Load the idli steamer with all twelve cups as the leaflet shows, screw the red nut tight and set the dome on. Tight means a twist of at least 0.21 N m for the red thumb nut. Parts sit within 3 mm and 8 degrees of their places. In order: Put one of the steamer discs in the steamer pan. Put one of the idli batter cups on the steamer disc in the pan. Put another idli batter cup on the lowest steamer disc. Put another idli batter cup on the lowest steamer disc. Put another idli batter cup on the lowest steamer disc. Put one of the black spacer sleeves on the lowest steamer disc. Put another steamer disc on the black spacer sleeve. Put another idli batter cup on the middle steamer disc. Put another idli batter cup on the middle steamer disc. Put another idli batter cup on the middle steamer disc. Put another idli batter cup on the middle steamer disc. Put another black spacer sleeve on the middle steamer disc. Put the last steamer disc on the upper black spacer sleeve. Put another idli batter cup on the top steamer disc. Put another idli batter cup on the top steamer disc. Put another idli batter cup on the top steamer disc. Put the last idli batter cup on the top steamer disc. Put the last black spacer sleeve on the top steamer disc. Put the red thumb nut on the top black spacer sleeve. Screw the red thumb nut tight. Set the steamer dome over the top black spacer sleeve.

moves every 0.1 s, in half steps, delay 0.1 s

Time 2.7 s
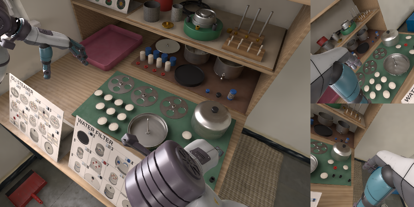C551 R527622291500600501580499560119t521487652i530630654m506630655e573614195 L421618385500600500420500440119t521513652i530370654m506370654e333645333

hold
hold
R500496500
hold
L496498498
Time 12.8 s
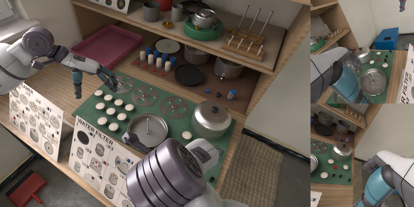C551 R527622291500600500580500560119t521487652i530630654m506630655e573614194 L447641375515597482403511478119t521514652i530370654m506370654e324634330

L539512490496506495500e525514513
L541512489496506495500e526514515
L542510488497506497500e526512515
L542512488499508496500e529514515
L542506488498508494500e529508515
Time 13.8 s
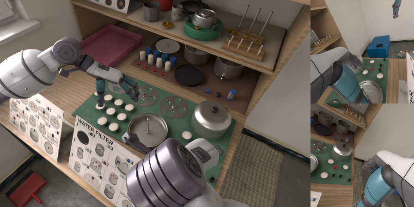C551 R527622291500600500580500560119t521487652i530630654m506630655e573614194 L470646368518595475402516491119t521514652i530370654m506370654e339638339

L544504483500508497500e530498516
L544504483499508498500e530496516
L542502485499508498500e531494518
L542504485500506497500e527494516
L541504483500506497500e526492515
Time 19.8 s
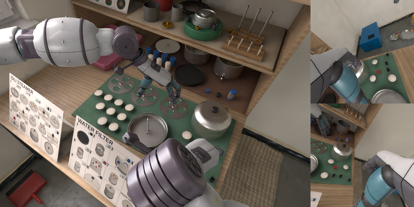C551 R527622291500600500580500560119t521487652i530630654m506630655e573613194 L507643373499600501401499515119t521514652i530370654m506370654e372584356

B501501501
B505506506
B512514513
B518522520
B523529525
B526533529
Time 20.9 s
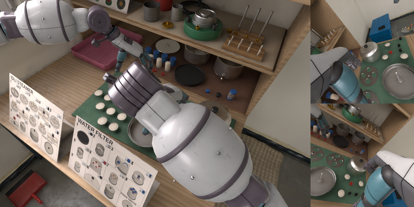C551 R510622337500600500570500572119t521487652i530630654m506630655e570613244 L478643415499600501400499500119t521514652i530370654m506370654e348584376

B511514513
hold
B501501501
B500500500
B501501502
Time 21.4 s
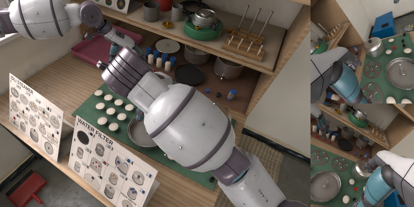C551 R505622346500600500568500574119t521487652i530630654m506630655e568613259 L471643422499600501400499497119t521514652i530370654m506370654e341584382

B503503503
B504504503
B504505503
B504505504
B504505505
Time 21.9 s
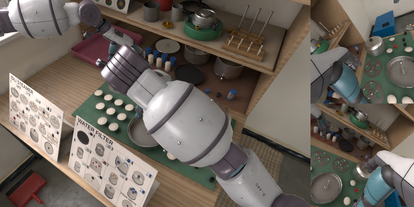C551 R504622350500600500567500574119t521487652i530630654m506630655e567613262 L469643426499600501400499496119t521514652i530370654m506370654e339584383

B505505506
B505506506
B506507506
B506508507
B507508507
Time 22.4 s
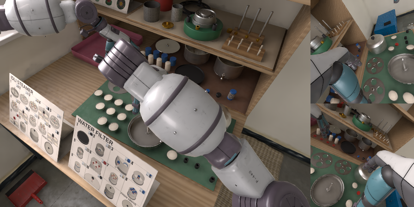C551 R500622356500600500565500576119t521487652i530630654m506630655e566613270 L463643431499600501400499493119t521514652i530370654m506370654e335584386

B507508507
B507508507
B507509508
B507509508
B507509508
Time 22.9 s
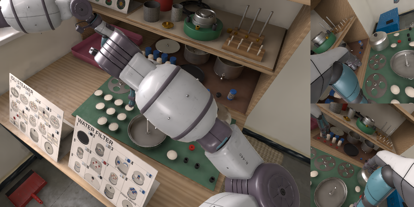C551 R496622363500600500563500577119t521487652i530630654m506630655e564613278 L458642437499600501400499491119t521514652i530370654m506370654e331584389

B507508508
B507508508
B507508508
B507509508
B507508507
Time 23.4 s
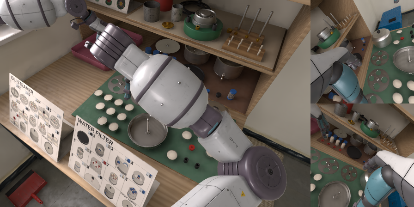C551 R491622371500600500561500579119t521487652i530630654m506630655e562613288 L451642444499600501401499488119t521514652i530370654m506370654e325584392

B506508507
B506507507
B506507506
B505506506
B505506505
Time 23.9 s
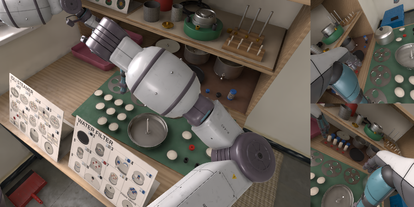C551 R487622378500600500559500581119t521487652i530630654m506630655e559613297 L445642450499600501401499486119t521514652i530370654m506370654e320584395

B504505505
L500500500 B504505504
B503504504
B503503503
B502502502
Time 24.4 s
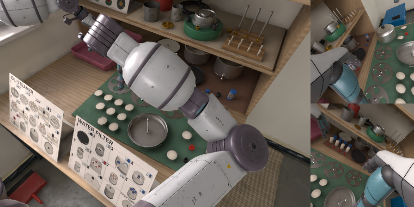C551 R484622382500600500558500582119t521487652i530630654m506630655e557613303 L440643454499600501401499484119t521514652i530370654m506370654e316584396

B501502501
hold
hold
hold
hold
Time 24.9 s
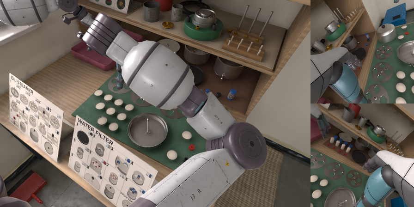C551 R483622383500600500557500582119t521487652i530630654m506630655e557613304 L440643454499600501401499484119t521514652i530370654m506370654e316584397

hold
hold
hold
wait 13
Rm500499500
Ri498500500m500485501
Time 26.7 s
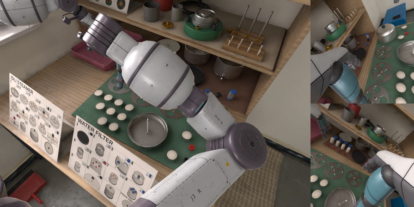C551 R483622383500600500557500582119t521486652i530630654m506630655e557613304 L440643454499600501401499484119t521514652i530370654m506370654e316584397

Ri495500500m500447484
Ri493500499m502430455
Ri494500499m503445446
Rm502476459
hold
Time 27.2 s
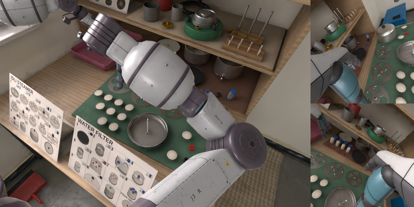C551 R483622383500600500558500582086t521486652i522629653m508555603e557613304 L440643454499600501401499484119t521514652i530370654m506370654e316584397

Rm500498492
Rm500500495
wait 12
Li501500500
Li502500500m502500500
Li503500500m503500500
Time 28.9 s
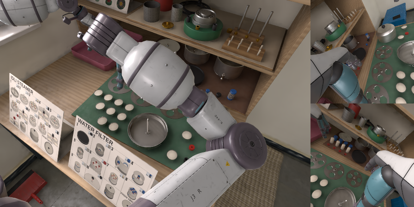C551 R483622383500600500557500582085t521486652i522629653m508554594e557613304 L440643454499600501401499484119t521514652i530370654m506370654e316584397

hold
hold
Li501500500
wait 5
R511518509501498502500t500503501i499489502e516494481 L501520486t500497501i500506501m500503500
R523540520501494504500t500507501i499486502e530488461 L502542469t500494501i500510501m500507500
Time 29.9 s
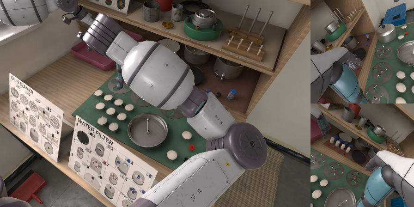C551 R483622383500600500557500582085t521486652i522629653m508554594e558613303 L440643454499600501401499484119t521514652i534371654m509370654e316584397

R539564530502492509500t500510501i500485501e541486441 L504566452t500490501i500512500m500510500
R547576536505490512500t500511500i500488500e537510436 L506578442t500489501i500510500m500511500
R552584539505488512500t500510500i500489500e530542440 L506588437t500489500i500510500m500511500
R552588542505486512500t500510500i500489495e523562446 L505590435500498500500t500490500i500510500m500511500
R551588544506488513500t500511500i501489490e514578451 L505590435t500489500i500510500m500511500
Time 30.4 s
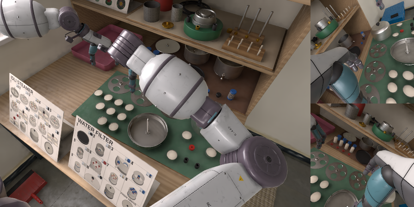C551 R492638391494600501551502586061t522500653i521609654m508554594e565615292 L441659442499600501401499484095t522500654i533387655m509383654e313588395

R551586544508488512500t500510499i502490485e508578454 L505590438t500490500i500504500m500510500
R551586544508488512500t500510494i503491486e505566456 L505588438t500496500i500503500m500505500
R552586542506488510500t501511486i502491491 L505588438t500497500i500502500m500503500
R551588541506488510500t502511482i501497496 L505590438t500499500
R549588542508488512500t502509486i501498499 L504590444500498497500t500493500i500504500m500504500
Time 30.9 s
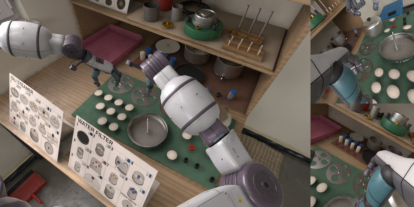C551 R505660402484599503541504591036t522517647i524591636m508554594e567631282 L442682426499600501402499483073t522489653i533396655m509396654e312593395

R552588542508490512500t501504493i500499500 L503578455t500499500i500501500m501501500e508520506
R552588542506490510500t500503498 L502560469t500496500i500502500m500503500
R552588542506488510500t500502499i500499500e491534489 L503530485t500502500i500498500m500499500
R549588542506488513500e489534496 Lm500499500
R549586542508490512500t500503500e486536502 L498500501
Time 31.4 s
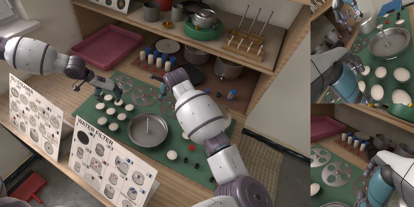C551 R517682413474596505530504595025t524526634i525588636m508554594e565642277 L443700415500600501402500482066t522485653i533399655m509399655e314599397

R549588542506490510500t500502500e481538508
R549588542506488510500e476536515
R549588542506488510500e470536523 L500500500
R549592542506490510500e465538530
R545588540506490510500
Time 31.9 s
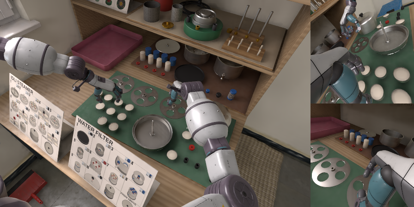C551 R531706425463593505518502598022t524529633i525588635m508554594e557652283 L443700415500600501402500482069t522487653i533397655m509397654e314599397

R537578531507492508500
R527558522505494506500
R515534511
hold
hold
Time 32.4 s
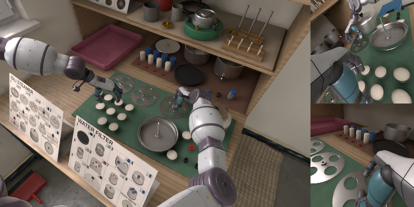C551 R537722430457590505512501599022t524529633i525588635m508554594e550658289 L443700415500600501402500482069t522487653i533397655m509397654e314599397

hold
R499512496500500497500t500501500i500498500 L516518488
R499524490t500504500i501495500 L536534477
R501534492500500497500t500504500i501495500 L558552463
R503532497t500504500i501495500 L569560457e575530536
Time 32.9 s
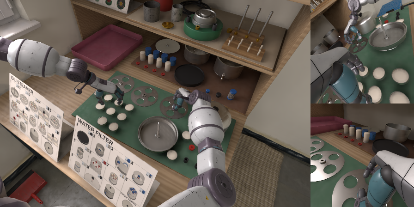C551 R537724429458591505512500599019t524531633i526585635m508554594e550660288 L447704412500600501402500482069t522487653i533397655m509397654e321602401

R501528502i500495500 L563556457500502500500
R498522501t500502500i500495500 L546542468
R497512500t500502500i500495500 L524524482500500500500
Rt500503500i501495500
R500498500t500503500i501495500
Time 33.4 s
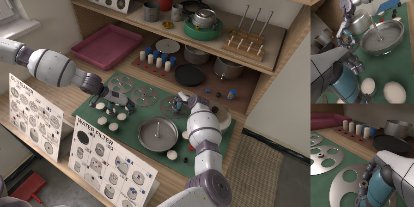C551 R538730429459591505512500599011t524535633i526578636m508554593e548661289 L459715404499600501402499482070t522487653i533397655m509397654e332607406

Rt500504500i501495500 L499500498
Rt500499499i500499499
Rt500503498i500496497m501500498
Rt500507496i501492495m501499496
Rt501511496i502490495
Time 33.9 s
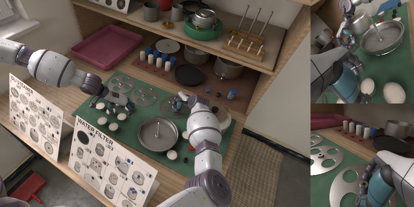C551 R538730429459591505512500599009t524536633i527575635m508554593e548661289 L459715404499600501402499482070t522487653i533397655m509397654e332607406

R500488500m500500496
R500468500t501510497i502489496m500500496
R500434500t501511496i502489495m500500496e528470489
R499406496m500500496e535458486
R494394487m500500496e540456476
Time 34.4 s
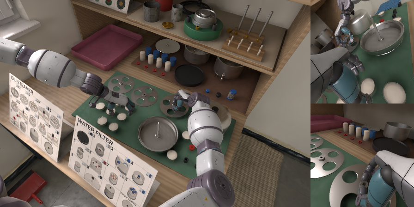C551 R538721429459591506512499599006t524537633i527574636m509554586e553657287 L459715404499600501402499482070t522487653i533397655m509397654e332608406

R488396474e539460466
R475416450m500500496e542472448
R468426432e543476434
R461442418e540484424
R457450413m500501498e536486422
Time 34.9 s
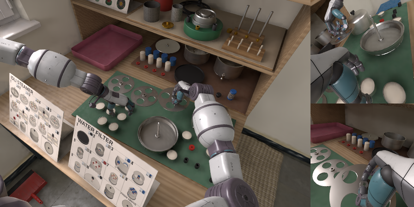C551 R532698418460591506513499599006t524537633i527574636m509554580e564649272 L459715404499600501402499482070t522487653i533397655m509397654e332607406

R453460409e532488420
R453466406e527488421
R453470406e524488421
R452478404e521490424
R453492403e516494423
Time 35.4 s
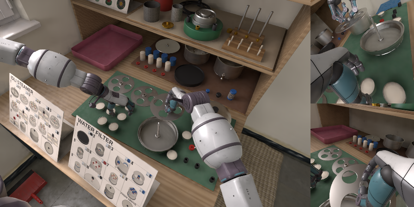C551 R522689397460591507513498599007t524537633i527574636m509555579e570646256 L459715404499600501402499482070t522487653i533397655m509397654e332607406

R455504407e510498426
R465522432498500501500e503504445
R479538460
R491530484
hold
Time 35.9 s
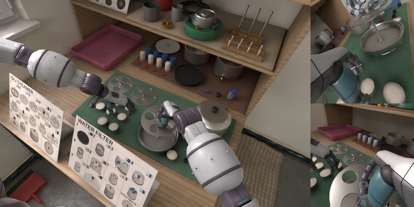C551 R512692377460591507513499599007t524537633i527574636m509555579e572647239 L459715404499600501402499482070t522487653i533397655m509397654e332607406

hold
R500500500498500501500
hold
hold
R503502503500504500500
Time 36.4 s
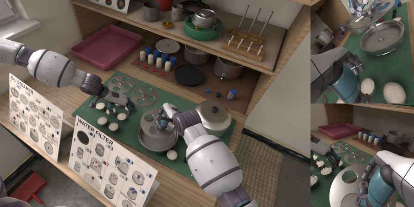C551 R512693377459591506513500599007t524537633i527574636m509555579e572647239 L459715404499600501402499482070t522487653i533397655m509397654e332607406

R505502506499510498500
R501506504
R500510503
R500512500
R502510499
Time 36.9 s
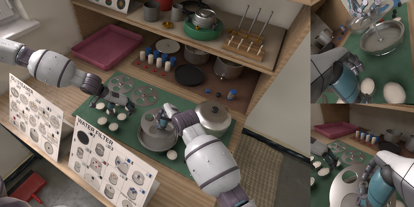C551 R512694378460591507517500598007t524537633i527574636m509555579e571648240 L459715404499600501402499482070t522487653i533397655m509397654e332607406

R502510499
R500512500
R500512500
R500512500
R500510500t502510496m500501500
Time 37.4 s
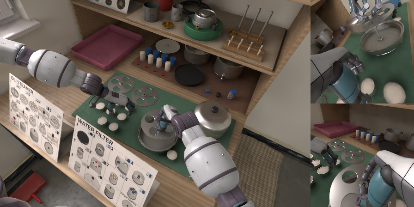C551 R512698378460591507517500598007t524537633i527574636m509555579e571650240 L459715404499600501402499482070t522487653i533397655m509397654e332607406

R500510500
hold
hold
R500500500
hold
R500504500 L498498501
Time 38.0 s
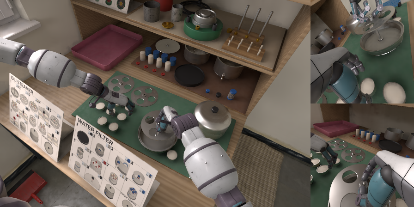C551 R512699378460591507517500598007t524537633i527574636m509556579e570651239 L459715404499600501402499482070t522487653i533397655m509397654e332607406

R500524500 L491490505
R500550500 L484480512
R500580500e487528498 L473466518
R498596501e483534499 L466458522
R498590501e483534499 L469462519500500500500
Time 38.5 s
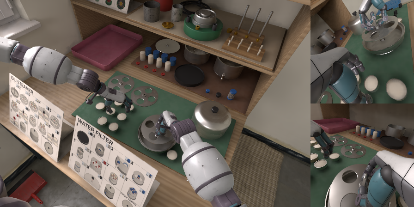C551 R512712377460591507517500598007t525537633i527574636m509556579e569654239 L455710407499600501402499482070t522487653i533397655m509397654e328605404

R500568503e486528499 L476472515
R500542500502502499500e490518498 L488486508
R500524500
L501500502
hold
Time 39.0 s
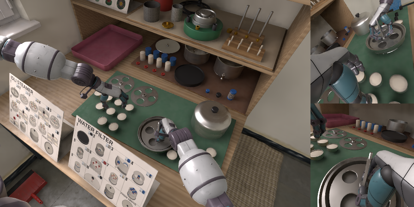C551 R512725377460591508518500598007t525537633i527574636m509556579e565660239 L451705409499600501402499482070t522487653i533397655m509397654e322601402

hold
hold
R500502503t501506498i500494497 L509510495
Rt500499500i500499500 L518520487
Ri500501500 L528534481
R500502500t500499500 L533540480
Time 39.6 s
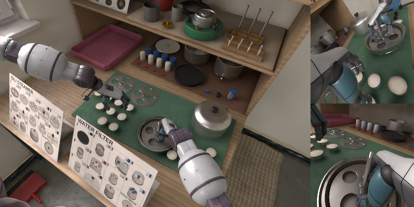C551 R512725378460591508518499598009t524536633i527574636m509556579e565661239 L453708408499600501402499482070t522487653i533397655m509397654e324602403

R500502500i500502500 L531536481
R500498500t500499500 L524528485e528516511
R503482500t501495501i500506500m500500501
R507464499500498500500t500491500i499510499m500499506 L503504497
R531444497499496493500i498511499m500498509 L500500500
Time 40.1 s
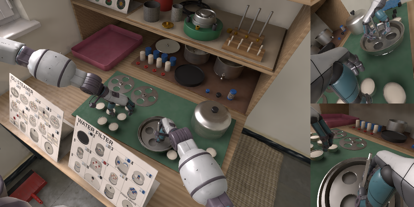C551 R513723378460591508518499598014t525532634i527579636m509556579e565660239 L459715404499600501402499482070t522487653i533397655m509397654e332607406

R559432492498494486500t499496500m500498509
R577424492499492480500t500501500i499503500m500500507
R577426492499490480500t500502500m500501505e530436492
R577428492497490479500
R580428492497490479500
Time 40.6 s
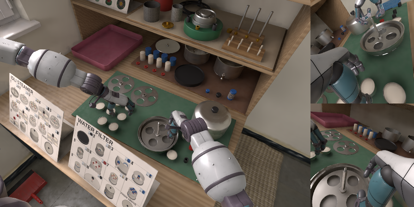C551 R529706376473596505511498599023t524528633i525588635m509554591e572648237 L459715404499600501402499482070t522487653i533397655m509397654e332607406

R579428493497490479500m500500501
R580430492496490480500
R580432492496490480500
R579438490497490479500
R569458491498492483500
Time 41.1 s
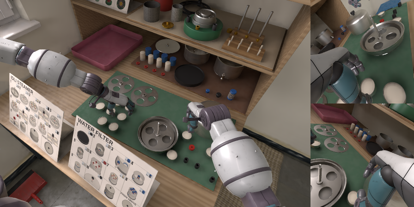C551 R551687373492600501502499600022t524529633i525588635m509555593e576635234 L459715404499600501402499482070t522487653i533397655m509397654e332607406

R553478494500496487500e506476495
R530494498499498493500
hold
hold
hold
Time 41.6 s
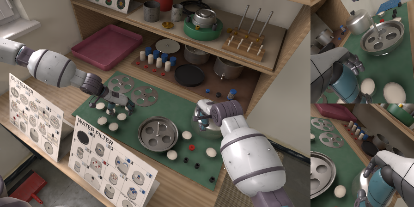C551 R560683372499600501499499600022t524529633i525588635m509555593e578630233 L459715404499600501402499482070t522487653i533397655m509397654e332607406

hold
Rt500497504i500505507m499500505
Rt500487515i501518517m498506527
Rt501473520i505532519m498534553
Rt500464514i507534511m501565554
Rt499471504i507521502m502561533
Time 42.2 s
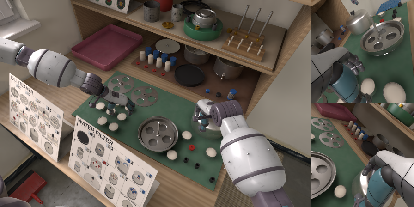C551 R560683372499600501499499600063t525509652i527615655m507570635e578630233 L459715404499600501402499482070t522487653i533397655m509397654e332607406

Rt497484499i504506500m502544509
Rt497494498i502503499m501520500
hold
hold
hold
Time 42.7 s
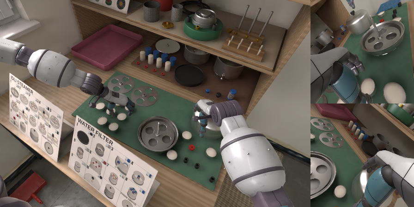C551 R560683372499600501499499600119t522487652i533629654m509629655e578630233 L459715404499600501402499482070t522487653i533397655m509397654e332607406

hold
R502504499t500509502i500493501m500497500 L500524500t500497500i500503500m500503500
R500510497t500512502i500489502m500494500 L498544501t500495500i500505500m500505500
R500516500499500498500t500515501i500488501m500491500 L497546500500498500500m500505500
R500518500t500512500i501489500m500489500 L501526502t500496500i500505500m500505500
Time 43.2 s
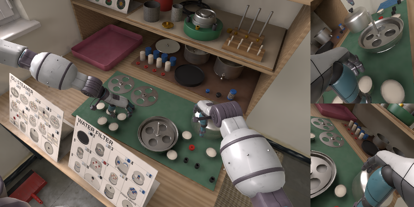C551 R560685372500600500499500600103t522498654i533619655m509624655e578631233 L459721404499600501402499482062t522483654i533401655m509401655e333611406

R500518500t500510500i501490500m500489500 L500514500t500496500i500505500m500505500
R500518497t500510500i500490500m500489500 Li500505500m500505500
R499514498t500507500i500495500m500489500 Lt499496500i500505500m500505500
R499512498t500505500i500496500m500490500 Lt499496500i500505500m500505500
R500508500i500496500m500495500 Lt500496500i500505500m500505500
